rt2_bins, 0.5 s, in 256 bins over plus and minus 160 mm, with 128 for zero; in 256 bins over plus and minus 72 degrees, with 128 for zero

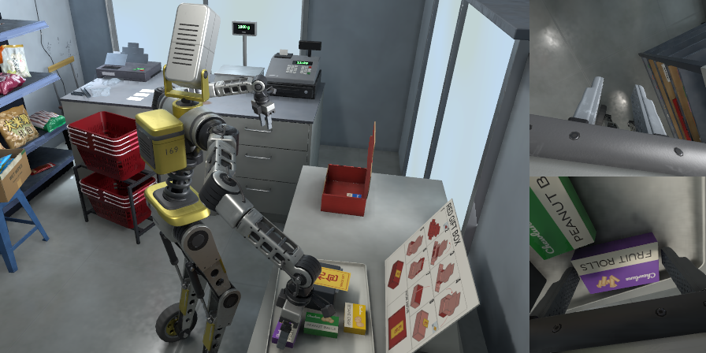R -40 -688 882, -11 14 -98, -80 -60 0, 102. L 528 230 1002, 20 3 -98, 9 -100 -1, 36. Base. Camera -566 -1323 1801, 50 71 -49, 82 -57 1

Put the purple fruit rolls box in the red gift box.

0 128 128 128 128 128 128 37 128 128 128 128 128 128 171 128 128 128
